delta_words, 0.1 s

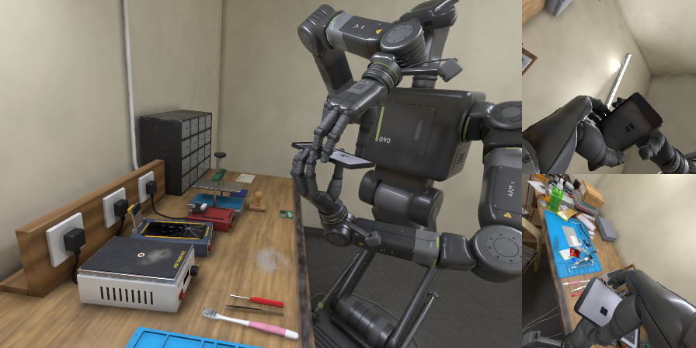R 164 100 486, -7 99 11, -85 0 -53, 90, tips 15 -5 125, 23 99 125, 6 99 125, -10 40 66, -21 39 60. L 143 116 517, -3 -100 4, 84 0 55, 70, tips 15 -3 125, 21 -88 126, 4 -88 126, -12 -87 122, -28 -84 109. Camera 431, 3 31 95, 100 -9 0

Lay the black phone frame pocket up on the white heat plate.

R right 1 down 3 away 1 tipaway 0 open 1t500500500i500500500m500500500l500500499 L right 1 tipaway 0 close 15t501465496i500520499m500512499r500504500l500499500
